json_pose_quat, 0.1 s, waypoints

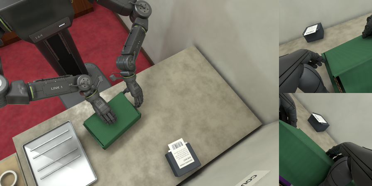R 565 -3 108, 17 2 -99, 98 9 17, 81, tips 13 -8 104, 18 90 104, 4 90 105, -10 89 102, -24 84 88. L 568 123 86, 4 -34 -94, -99 -14 1, 81, tips 13 9 103, 18 -89 104, 3 -89 106, -11 -90 102, -24 -88 86. Base. Camera 847 -62 950, -30 26 -92, 61 79 3
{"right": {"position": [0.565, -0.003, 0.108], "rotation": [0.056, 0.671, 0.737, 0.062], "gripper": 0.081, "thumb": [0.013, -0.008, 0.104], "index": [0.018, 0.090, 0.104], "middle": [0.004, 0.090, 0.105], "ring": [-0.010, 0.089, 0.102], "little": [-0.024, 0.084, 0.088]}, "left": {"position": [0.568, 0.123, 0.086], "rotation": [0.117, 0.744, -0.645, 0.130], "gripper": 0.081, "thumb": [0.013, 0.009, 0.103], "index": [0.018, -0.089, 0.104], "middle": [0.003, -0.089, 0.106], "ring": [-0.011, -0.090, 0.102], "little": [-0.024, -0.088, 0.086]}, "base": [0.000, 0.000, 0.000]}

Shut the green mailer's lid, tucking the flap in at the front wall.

{"right": {"position": [0.559, -0.004, 0.095], "rotation": [0.055, 0.671, 0.738, 0.057], "gripper": 0.070, "thumb": [0.013, -0.003, 0.105], "index": [0.018, 0.084, 0.106], "middle": [0.004, 0.088, 0.106], "ring": [-0.011, 0.088, 0.102], "little": [-0.024, 0.084, 0.087]}, "left": {"position": [0.568, 0.123, 0.084], "rotation": [0.114, 0.747, -0.642, 0.131], "thumb": [0.013, 0.006, 0.104], "index": [0.018, -0.089, 0.105], "little": [-0.024, -0.088, 0.085]}}
